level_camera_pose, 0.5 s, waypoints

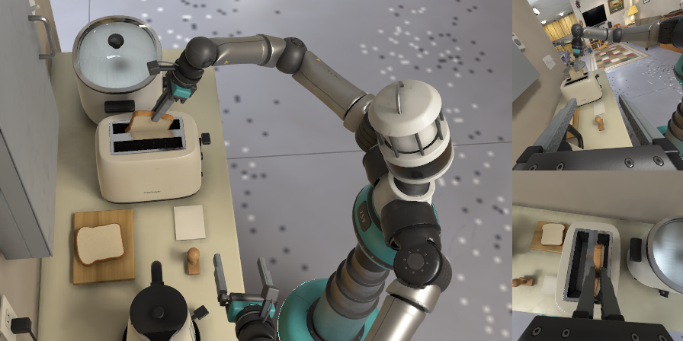R -130 1213 964, -46 88 -9, -18 1 98, 8. L 75 1128 536, -15 33 93, 97 23 8, 80. Camera 2356, 8 83 56, 100 -10 0
R468803491454588491482501598008 L519782384485533593597523508080

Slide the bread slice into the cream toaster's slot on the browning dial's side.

R465810490454588490482501598009
